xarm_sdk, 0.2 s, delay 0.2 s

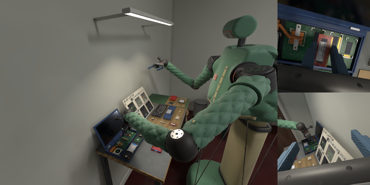R 635 -442 474, 62 77 -14, 78 -63 2, 110. L 855 139 74, 28 -16 -95, -32 -94 6, 29. Base. Camera 584 939 771, 15 -91 -38, -99 -14 -6
right.set_servo_cartesian([635.4, -441.8, 474.1, 171.7, -81.7, 59.3])
right.set_gripper_position(850)
left.set_servo_cartesian([855.2, 139.2, 74.3, 176.4, -18.6, -17.7])
left.set_gripper_position(223)
base.move(0.0, 0.0, 0.0)

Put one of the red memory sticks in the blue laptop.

right.set_servo_cartesian([635.3, -441.8, 474.2, 171.2, -81.7, 59.8])
left.set_servo_cartesian([869.4, 150.6, 38.2, 176.0, -18.8, -17.6])
left.set_gripper_position(155)
base.move(0.1, 0.0, 0.0)
